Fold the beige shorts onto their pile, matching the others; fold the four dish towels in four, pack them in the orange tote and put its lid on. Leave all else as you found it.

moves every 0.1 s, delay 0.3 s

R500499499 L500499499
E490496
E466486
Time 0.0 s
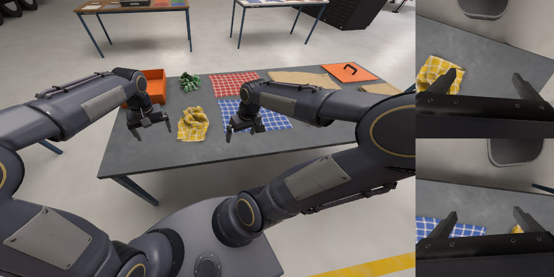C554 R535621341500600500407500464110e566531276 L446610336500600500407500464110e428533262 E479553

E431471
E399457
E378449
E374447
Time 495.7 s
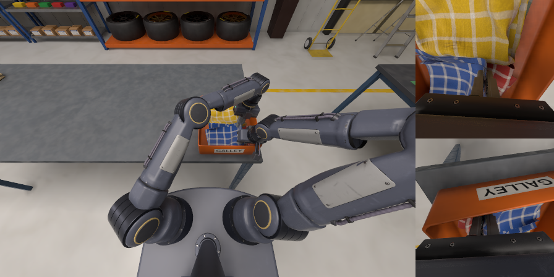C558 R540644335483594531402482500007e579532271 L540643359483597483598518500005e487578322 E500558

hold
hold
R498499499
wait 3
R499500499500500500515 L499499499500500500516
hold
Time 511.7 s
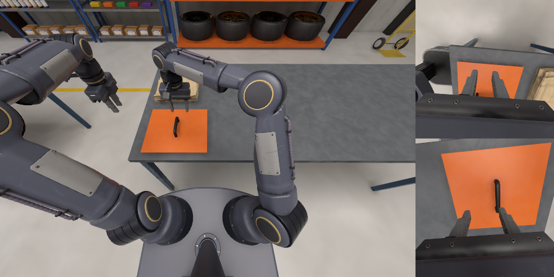C558 R468614359500600500400500500055e533551312 L405605354500600500500500600027e415536276 E500558

B500507500
B500504500
hold
hold
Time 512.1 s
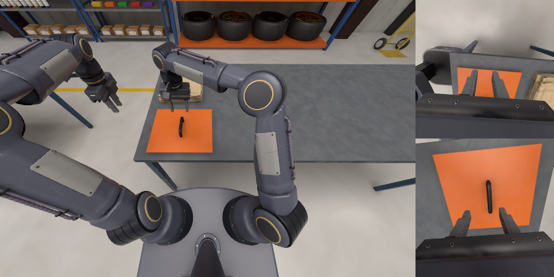C558 R468614359500600500400500500055e532551312 L405605354500600500500500600027e415536276 E500558

hold
hold
hold
hold
hold
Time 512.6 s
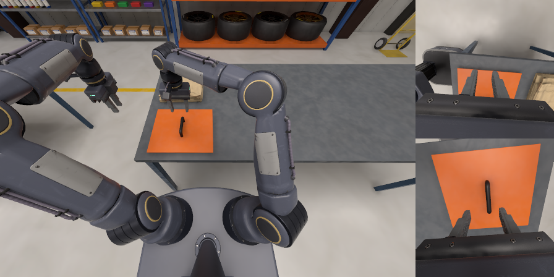C558 R468614359500600500400500500055e531551312 L405605354500600500500500600027e414536276 E500558

hold
R499514501500500500489
R496528503
R496535503
R496532502
R497530501
R498527501501501500495
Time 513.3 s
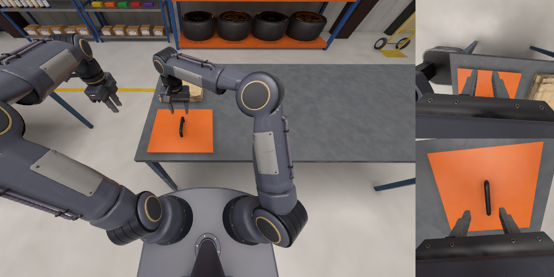C558 R467620359500600499400500500055e530553313 L405605354500600500500500600027e414536276 E500558

R500526501
R500524500
R501522500
R501522499
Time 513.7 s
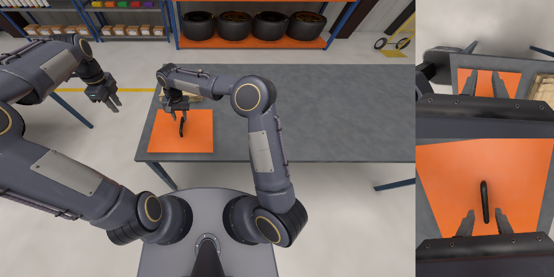C558 R465633360500600500400500501039e528557316 L405605354500600500500500600027e414536276 E500558

R501520500
R500518499
R501516499
R501515499
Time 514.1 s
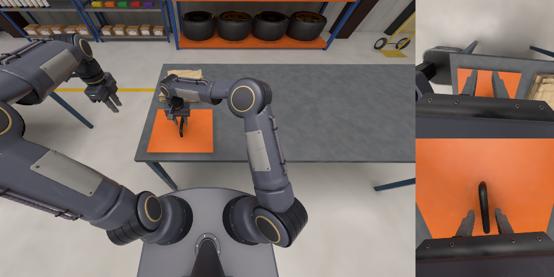C558 R465643361500600500400500501039e527560318 L405605354500600500500500600027e414536276 E500558

R501508500
hold
R501499499
hold
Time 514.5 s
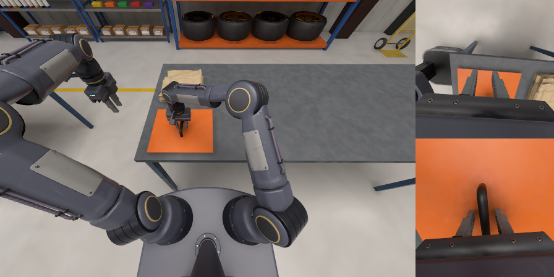C558 R465650361500600500400500501039e526563320 L405605354500600500500500600027e414536276 E500558

R501499499500500501494
R500500499
R500501499
R500502498
R501502499
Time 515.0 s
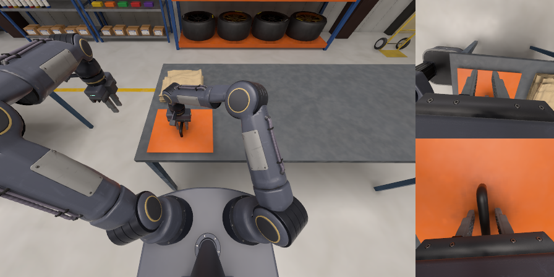C558 R465651361500600500400500501039e526563320 L405605354500600500500500600027e414536276 E500558

hold
hold
hold
hold
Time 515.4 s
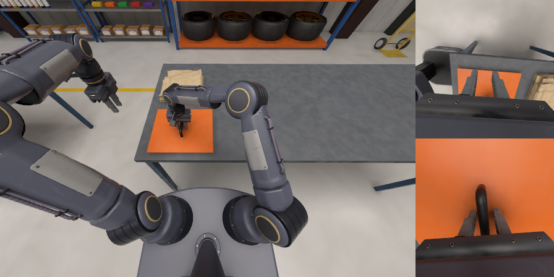C558 R465652361500600500400500501033e526563320 L405605354500600500500500600027e414536276 E500558

R501501499500499500467
hold
hold
hold
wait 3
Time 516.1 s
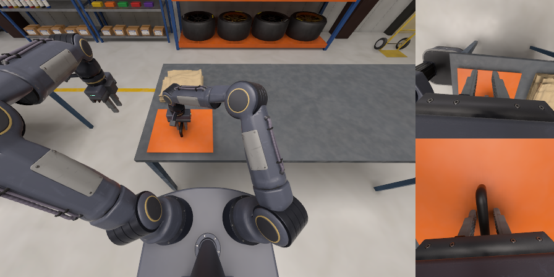C558 R465652361500600500400500500030e526564320 L405605354500600500500500600027e414536276 E500558

hold
hold
hold
R501499499
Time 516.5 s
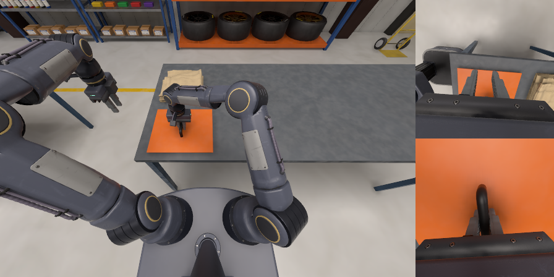C558 R465652361499600500400499500015e526563320 L405605354500600500500500600027e414536276 E500558

R501496499e501502502
R501492499
R501488499
R501484499
R501481500
R503476500501499500500
R504472499501496500500
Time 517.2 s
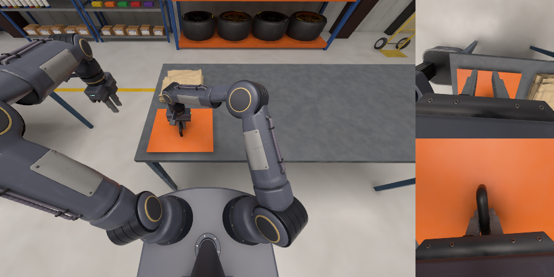C558 R465650361500600500400500500015e527563320 L405605354500600500500500600027e414536276 E500558

R507466498500495500500
R510463499500495500500
R512466500500495500500
R513472500500495500500
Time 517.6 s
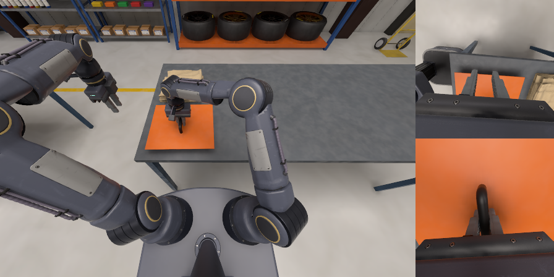C558 R466641361500600500400500498015e528559318 L405605354500600500500500600027e414536276 E500558

R513480499500491500500
R514486499500487500500
R516489499500486500500
R518490500500486500500
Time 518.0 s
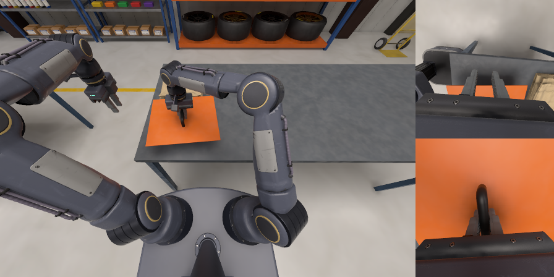C558 R470628361500600500400500490015e532554315 L405605354500600500500500600027e414536276 E500558

R519490500500485500500
R520491500500485500500
R521492500500485500500e519498500
R521493500500486500500
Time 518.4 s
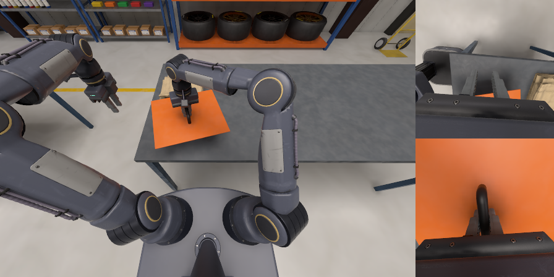C558 R476623361500600500404500471015e538552314 L405605354500600500500500600027e414536276 E500558

R522494500500486500500
R522493500501486500500
R522494500500486500500
R521495500500485500500
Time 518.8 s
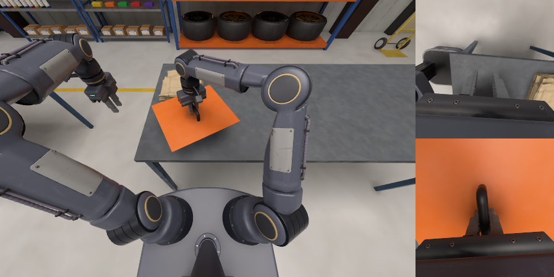C558 R484621361500600500413500451015e546550314 L405605354500600500500500600027e414536276 E500558

R521496500500485500500
R521496500500485500500
R520497500500486500500
R519497500500487500500
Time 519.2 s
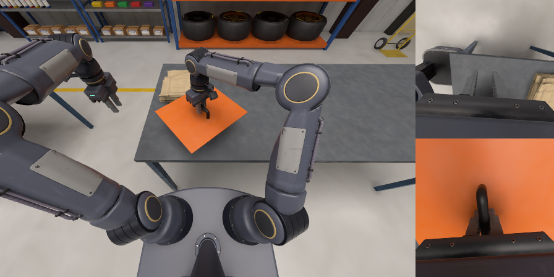C558 R493619362500600500426500433015e553549312 L405605354500600500500500600027e414536276 E500558

R519497500500487500500
R519497500500487500500
R519498500500487500500
R519497500500487500500
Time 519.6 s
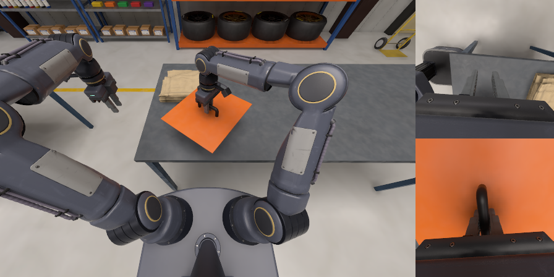C558 R501618362500600500441500419015e559548311 L405605354500600500500500600027e414536276 E500558

R518497500500487500500
R519497500501486500500
R518498499501486500500
R519498500500487500500
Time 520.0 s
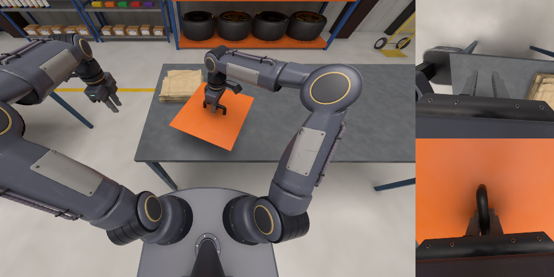C558 R508618363500600500458500409015e565547309 L405605354500600500500500600027e414536276 E500558

R518498500500487500500e513503499
R518498500500487500500
R518498500500487500500
R517498499500488500500
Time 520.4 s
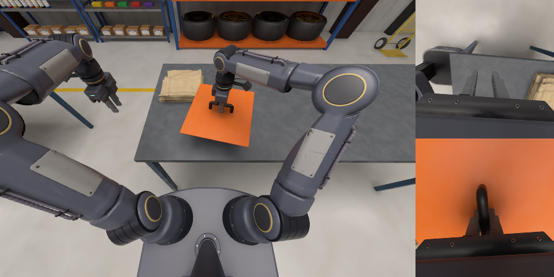C558 R516617363500600500478500402015e570547307 L405605354500600500500500600027e414536276 E500558

R511498499500492500500
hold
hold
hold
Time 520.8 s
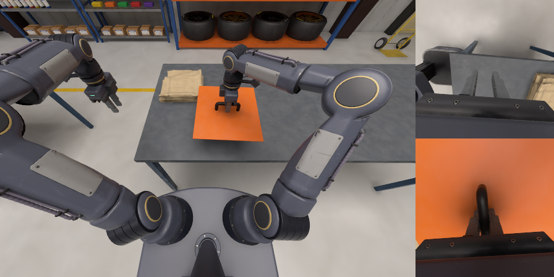C558 R523617363500600500497500400015e575548305 L405605354500600500500500600027e414536276 E500558

hold
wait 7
B500497500
B500494500
B500490500
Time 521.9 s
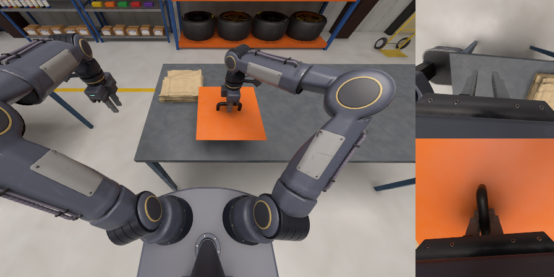C558 R524617363500600500499500400015e576548305 L405605354500600500500500600027e414536276 E500558

B500486500
B500482500
B500479500
B500476500
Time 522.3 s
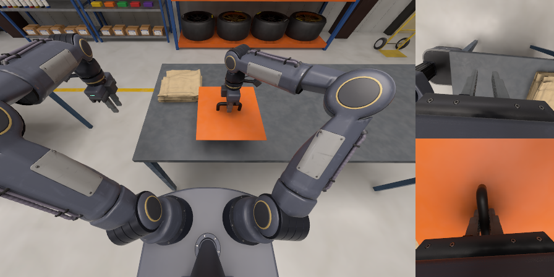C558 R524617363500600500499500400015e575548305 L405605354500600500500500600027e413536276 E500558

B500473500
B500469500
B500465500
B500462500
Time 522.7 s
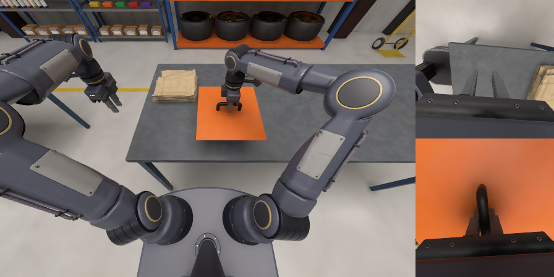C558 R524617363500600500499500400015e575548305 L405605354500600500500500600027e413536276 E500558

B500459499
B500456499
B500453500
B500449500
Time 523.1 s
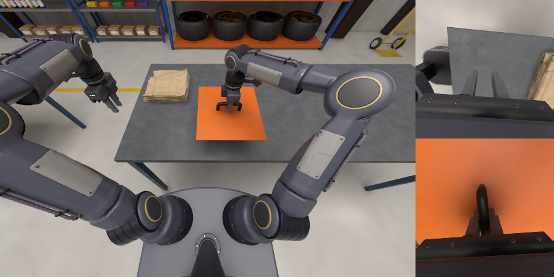C558 R524617363500600500499500400015e574548305 L405605354500600500500500600027e412536276 E500558

B500448500
B500444500
B500441500
B500439500
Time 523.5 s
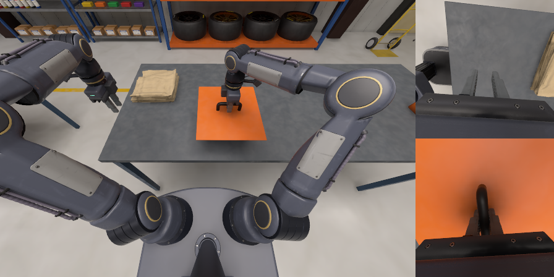C558 R524617363500600500499500400015e573548305 L405605354500600500500500600027e411536276 E500558

B500438499
B501435500
B501432500
B500430500
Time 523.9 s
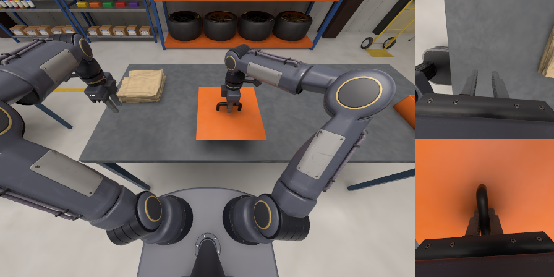C558 R524617363500600500499500400015e573548305 L405605354500600500500500600027e411536276 E500558

B500429499
B500427499
B500426500
B500425500
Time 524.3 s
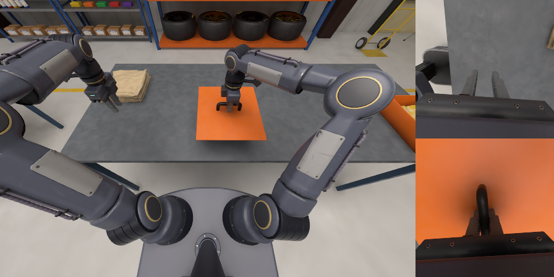C558 R524617363500600500499500400015e572548305 L405605354500600500500500600027e410536276 E500558

B500423500
B500422500
B500421500
B500419499
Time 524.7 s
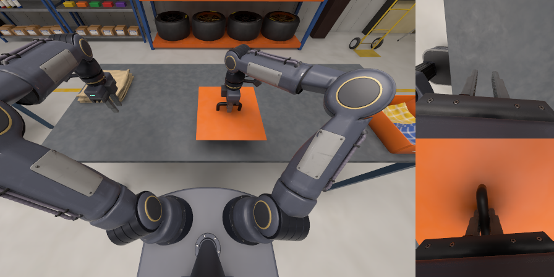C558 R524617363500600500499500400015e572548305 L405605354500600500500500600027e410536276 E500558

B500419499
R502499499 B500421500
B500420500
B500421500
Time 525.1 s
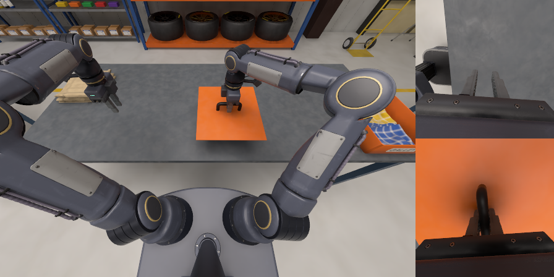C558 R524617363500600500499500400015e571548305 L404605354500600500500500600027e410536276 E500558

B500418499
B500420499
B500420500
B501421500
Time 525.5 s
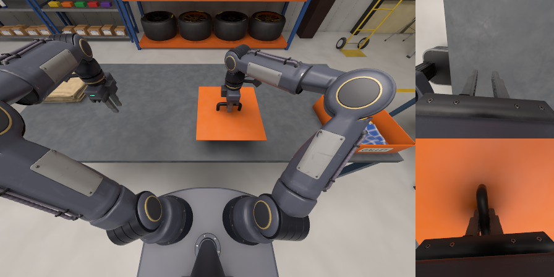C558 R524617363500600500499500400015e572548305 L405605354500600500500500600027e410536276 E500558

B500422500
B500422500
B500424500
B500425499
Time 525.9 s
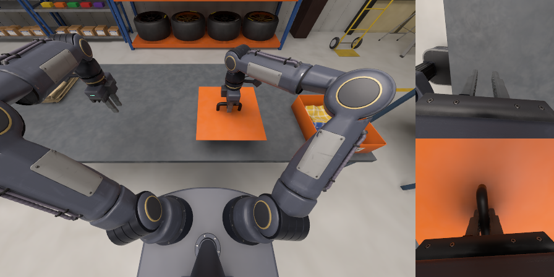C558 R524617363500600500499500400015e572548305 L405605354500600500500500600027e410536276 E500558

B500427499
B500429500
B500431500
B500433500
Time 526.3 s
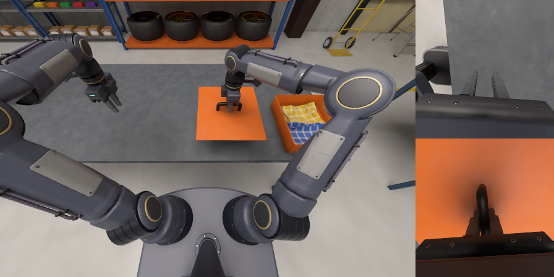C558 R524617363500600500499500400015e572548305 L405605354500600500500500600027e410536276 E500558

B500434500
B500436500
B500438499
B501440499
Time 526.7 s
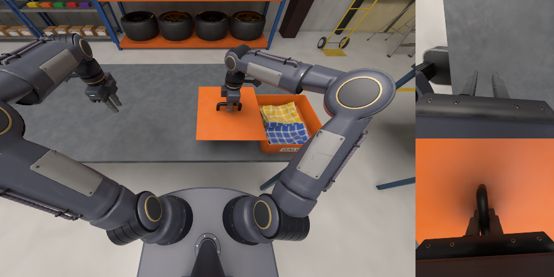C558 R524617363500600500499500400015e572548305 L404605354500600500500500600027e410536276 E500558

B501443500
B500446500
B500448500
B500451500
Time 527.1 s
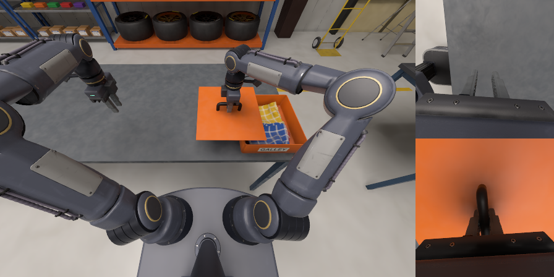C558 R524617363500600500499500400015e573548305 L404605354500600500500500600027e410536276 E500558

B500455500
B500458500
B500460500
B500464500
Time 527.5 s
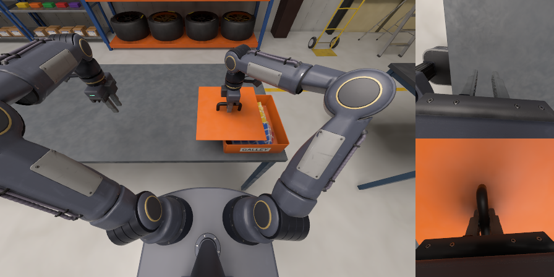C558 R524617363500600500499500400015e573548305 L404605354500600500500500600027e411536276 E500558

B500467500
B500470500
B500474499
B500477499
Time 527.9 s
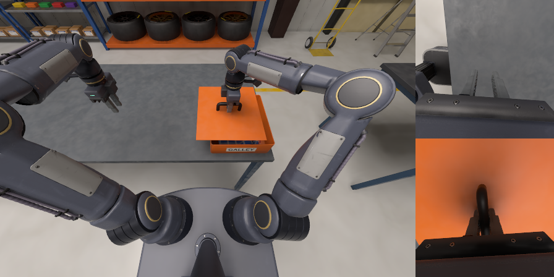C558 R524617363500600500499500400015e574548305 L404605354500600500500500600027e412536276 E500558

B500481500
B500484501
B500488500
B500492500
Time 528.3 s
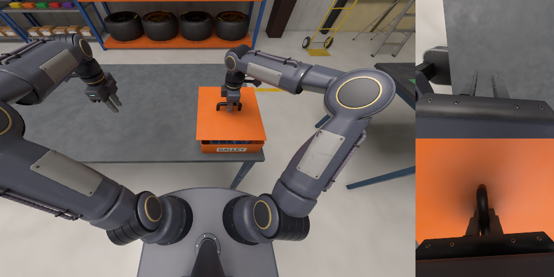C558 R524617363500600500499500400015e575548305 L405605354500600500500500600027e413536276 E500558

B500495500
hold
hold
hold
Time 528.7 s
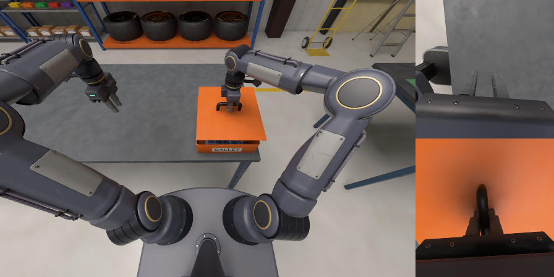C558 R524617363500600500499500400015e575548305 L404605354500600500500500600027e413536276 E500558

hold
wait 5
R500499500 L512506500500500495500
R499501501 L524513502500500489500
R499502501 L530517504500500486500
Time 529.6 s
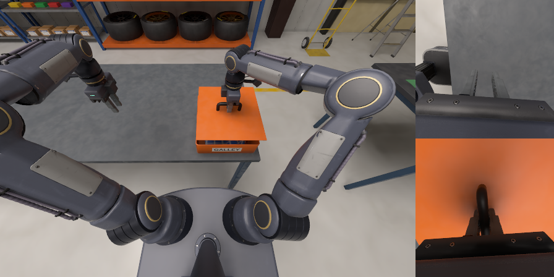C558 R524617363500600500499500400015e576548305 L405605354500600500500500600027e414536276 E500558

R499502501 L530517504500500486500
R499501500 L530516504500499487500
R499502500 L530516504500499486500
R499502501 L531516504501500486500
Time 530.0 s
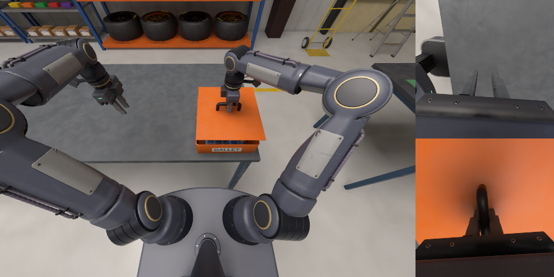C558 R524618364500600500499500400015e576548306 L412610355512599500500500600027e413537278 E500558

R499503501500499500500 L531516505501500486500
R500502500 L532515505500500486500
R500502500 L532515506500499486500
R500502500 L532515505500500487500
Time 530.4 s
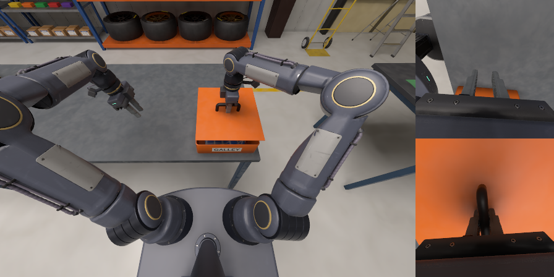C558 R523620364500600500499500400015e575549307 L424617357531595500500500600027e411539281 E500558

R499503500 L532514506501500487500
R500504499 L533514507501500486500
R500504499 L533514507500500486500
R500504500 L533514507500500487500
